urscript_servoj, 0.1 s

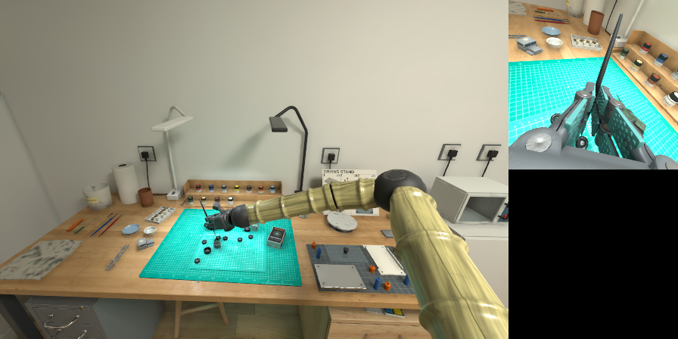R joints 104 30 60 99 -147 -21 76, 901 57 90, 64 57 -51, 67 -74 1, 7. Torso joints 520. Base. Camera 142 -15 646, 91 -15 -38, -16 -99 0
servoj([1.8082, 0.5234, 1.0509, 1.7274, -2.5714, -0.3648, 1.3283])
rq_move(239)
set_torso([0.520])
set_base([0.000, 0.000, 0.0000])

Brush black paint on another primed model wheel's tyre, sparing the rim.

servoj([1.8071, 0.5305, 1.0559, 1.7413, -2.5759, -0.3743, 1.3292])
rq_move(255)
set_base([0.000, 0.000, 0.0001])
